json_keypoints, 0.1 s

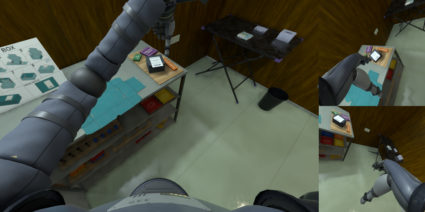R 341 -502 1158, 1 0 -100, 100 0 1, 96, tips 15 -12 123, 21 106 124, 4 106 125, -13 107 122, -28 104 102. L 604 -27 1177, 1 0 -100, -100 0 -1, 96, tips 15 12 123, 21 -106 124, 4 -106 125, -13 -107 122, -28 -104 102. Base. Head 0 54. Camera 116 0 1439, 59 0 -81, 0 -100 0
{"right": {"points": [340.2, -502.3, 1277.9, 283.1, -502.3, 1157.6, 399.0, -502.3, 1158.3], "thumb": [14.9, -12.0, 123.1], "index": [21.1, 105.6, 124.2], "middle": [3.9, 106.3, 125.3], "ring": [-12.6, 106.7, 121.6], "little": [-28.2, 104.4, 102.2]}, "left": {"points": [603.0, -26.8, 1296.9, 545.6, -26.7, 1176.6, 661.6, -26.7, 1177.3], "thumb": [15.1, 12.0, 123.1], "index": [21.1, -105.7, 124.2], "middle": [4.0, -106.2, 125.3], "ring": [-12.5, -106.9, 121.6], "little": [-28.1, -104.4, 102.2]}, "base": [0.0, 0.0, 0.000], "head": [0.000, 0.943]}

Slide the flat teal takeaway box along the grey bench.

{"right": {"points": [346.9, -502.6, 1275.8, 288.9, -502.5, 1155.8, 404.9, -502.5, 1155.8]}, "left": {"points": [609.8, -27.0, 1293.3, 551.7, -27.0, 1173.4, 667.7, -26.9, 1173.3]}, "base": [46.1, 0.0, 0.000]}
